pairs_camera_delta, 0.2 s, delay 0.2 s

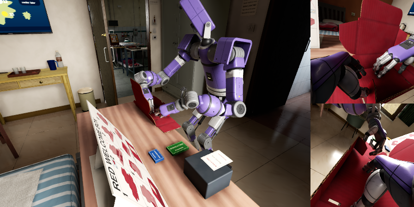R -42 32 1056, 2 91 40, 39 37 -84, 96, tips 16 -8 123, 21 106 124, 4 107 125, -13 107 122. L 39 57 942, -24 37 90, 93 -18 32, 31, tips 14 -24 124, 24 -69 125, 6 -69 125, -10 -41 66. Base. Camera 1254, -2 -90 -43

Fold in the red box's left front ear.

R: position x=+1 y=+9 z=+7 rotation rx=+2.3 ry=-0.1 rz=+0.0 grip=-1 thumb thumb_x=+2 thumb_y=+0 thumb_z=+0 index index_x=+0 index_y=+1 index_z=-1 middle middle_x=+0 middle_y=-3 middle_z=+2 ring ring_x=+0 ring_y=+0 ring_z=+0 | L: position x=+4 y=-19 z=+40 rotation rx=+0.2 ry=+13.6 rz=+6.5 grip=-1 thumb thumb_x=+2 thumb_y=-1 thumb_z=+0 index index_x=+0 index_y=+0 index_z=+0 middle middle_x=+0 middle_y=+0 middle_z=+0 ring ring_x=+0 ring_y=+0 ring_z=+0 | base forward=+0 left=+0 turn_left=+0.0
